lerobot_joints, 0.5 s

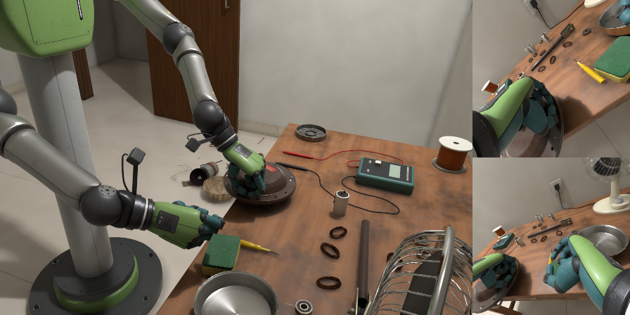R joints 45 17 -32 34 110 -40 -20, 731 -153 821, 8 86 -50, 100 -7 3, 5, tips 18 33 107, 18 61 108, 6 44 74, -10 40 66, -22 39 59. L joints 59 0 -80 40 21 -49 68, 719 16 766, 9 2 -100, -99 -9 -9, 0, tips 18 -36 106, 19 -55 108, 6 -44 68, -10 -41 61, -22 -40 55. Camera 1103 -649 1318, -47 73 -50, 84 54 1
{"right_j1.pos": 45.0, "right_j2.pos": 17.3, "right_j3.pos": -31.8, "right_j4.pos": 33.9, "right_j5.pos": 109.6, "right_j6.pos": -40.1, "right_j7.pos": -20.1, "right_grip.pos": 5, "right_thumb_x.pos": 17.6, "right_thumb_y.pos": 32.7, "right_thumb_z.pos": 106.8, "right_index_x.pos": 17.9, "right_index_y.pos": 61.0, "right_index_z.pos": 107.9, "right_middle_x.pos": 6.4, "right_middle_y.pos": 43.6, "right_middle_z.pos": 74.0, "right_ring_x.pos": -10.2, "right_ring_y.pos": 40.5, "right_ring_z.pos": 65.5, "right_little_x.pos": -21.8, "right_little_y.pos": 39.1, "right_little_z.pos": 59.3, "left_j1.pos": 58.7, "left_j2.pos": 0.5, "left_j3.pos": -80.2, "left_j4.pos": 39.9, "left_j5.pos": 21.2, "left_j6.pos": -48.6, "left_j7.pos": 67.8, "left_grip.pos": 0, "left_thumb_x.pos": 17.9, "left_thumb_y.pos": -35.9, "left_thumb_z.pos": 106.2, "left_index_x.pos": 19.3, "left_index_y.pos": -55.3, "left_index_z.pos": 108.2, "left_middle_x.pos": 6.0, "left_middle_y.pos": -43.5, "left_middle_z.pos": 67.8, "left_ring_x.pos": -10.1, "left_ring_y.pos": -41.1, "left_ring_z.pos": 60.8, "left_little_x.pos": -21.5, "left_little_y.pos": -39.8, "left_little_z.pos": 55.1}

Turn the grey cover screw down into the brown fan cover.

{"right_j1.pos": 45.0, "right_j2.pos": 17.3, "right_j3.pos": -31.8, "right_j4.pos": 33.8, "right_j5.pos": 109.6, "right_j6.pos": -40.1, "right_j7.pos": -20.1, "right_grip.pos": 5, "right_thumb_x.pos": 17.7, "right_thumb_y.pos": 31.8, "right_thumb_z.pos": 106.8, "right_index_x.pos": 18.0, "right_index_y.pos": 61.4, "right_index_z.pos": 107.8, "right_middle_x.pos": 6.3, "right_middle_y.pos": 43.6, "right_middle_z.pos": 73.7, "right_ring_x.pos": -10.2, "right_ring_y.pos": 40.5, "right_ring_z.pos": 65.7, "right_little_x.pos": -21.6, "right_little_y.pos": 39.0, "right_little_z.pos": 59.2, "left_j1.pos": 59.9, "left_j2.pos": 5.8, "left_j3.pos": -82.9, "left_j4.pos": 42.0, "left_j5.pos": 39.5, "left_j6.pos": -33.3, "left_j7.pos": 38.7, "left_grip.pos": 1, "left_thumb_x.pos": 17.9, "left_thumb_y.pos": -34.9, "left_thumb_z.pos": 106.2, "left_index_x.pos": 18.6, "left_index_y.pos": -56.3, "left_index_z.pos": 108.2, "left_middle_x.pos": 6.0, "left_middle_y.pos": -43.3, "left_middle_z.pos": 67.7, "left_ring_x.pos": -10.3, "left_ring_y.pos": -41.5, "left_ring_z.pos": 60.7, "left_little_x.pos": -21.7, "left_little_y.pos": -40.6, "left_little_z.pos": 55.1}
